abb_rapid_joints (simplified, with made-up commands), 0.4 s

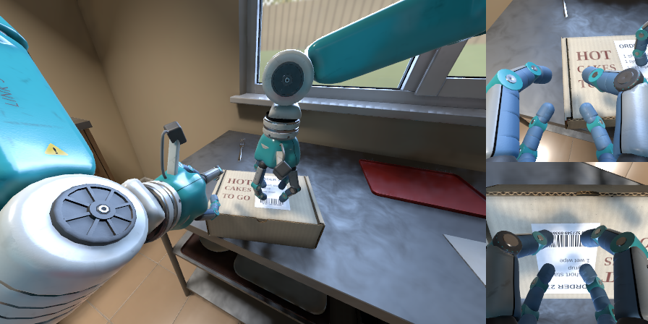R joints 84 29 -94 90 87 -68 41, 436 -64 111, 0 0 -100, 79 61 0, 42, tips 0 -27 123, 27 0 123, 0 28 124, -28 0 125. L joints 85 24 -119 125 5 -94 -92, 410 76 141, 86 -16 -49, 21 -76 61, 44, tips 0 29 123, 29 0 123, 0 -29 123, -29 0 123. Torso joints 505. Base. Head 0 31. Camera 167 0 342, 86 0 -52, 0 -100 0
T_ROB_R: MoveAbsJ [84.3,28.6,-94.1,89.8,87.4,-67.8,40.7], v10, fine, tool0;
T_ROB_R: g_MoveTo 41.8;
T_ROB_R: Set_thumb [0.0,-27.1,123.2];
T_ROB_R: Set_index [26.9,0.0,122.8];
T_ROB_R: Set_middle [0.0,28.1,124.5];
T_ROB_R: Set_ring [-27.8,0.0,124.5];
T_ROB_L: MoveAbsJ [84.8,24.4,-119.3,125.4,5.2,-94.3,-91.9], v10, fine, tool0;
T_ROB_L: g_MoveTo 44.2;
T_ROB_L: Set_thumb [0.0,28.8,123.2];
T_ROB_L: Set_index [28.7,0.0,123.1];
T_ROB_L: Set_middle [0.0,-28.8,123.3];
T_ROB_L: Set_ring [-28.6,0.0,123.2];
Set_torso [505.3];
Set_base [0.0,0.0,0.0];
Set_head [0.1,31.0];

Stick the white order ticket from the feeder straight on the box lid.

T_ROB_R: MoveAbsJ [86.7,38.7,-93.2,100.7,89.1,-69.3,41.4], v200, fine, tool0;
T_ROB_R: g_MoveTo 49.2;
T_ROB_R: Set_thumb [0.0,-31.6,123.2];
T_ROB_R: Set_index [32.0,0.0,123.3];
T_ROB_R: Set_middle [0.0,32.0,123.2];
T_ROB_R: Set_ring [-31.6,0.0,123.3];
T_ROB_L: MoveAbsJ [85.1,24.5,-119.0,125.8,5.5,-94.4,-92.0], v20, fine, tool0;
T_ROB_L: g_MoveTo 54.5;
T_ROB_L: Set_thumb [0.0,33.2,123.2];
T_ROB_L: Set_index [34.2,0.0,123.1];
T_ROB_L: Set_middle [0.0,-33.2,123.3];
T_ROB_L: Set_ring [-34.1,0.0,123.2];
Set_torso [507.0];
Set_head [0.0,30.9];
